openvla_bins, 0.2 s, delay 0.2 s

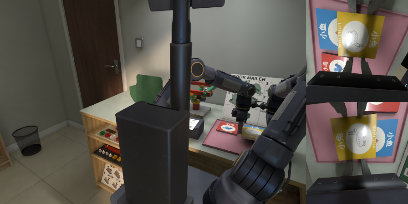R 572 163 934, 2 93 38, 44 -35 83, 24. L 456 147 989, 5 93 37, -44 35 -83, 24. Base. Camera 579, -4 -93 -37

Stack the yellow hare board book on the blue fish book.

137 123 140 127 129 130 55 137 123 141 128 131 129 55 128 128 128
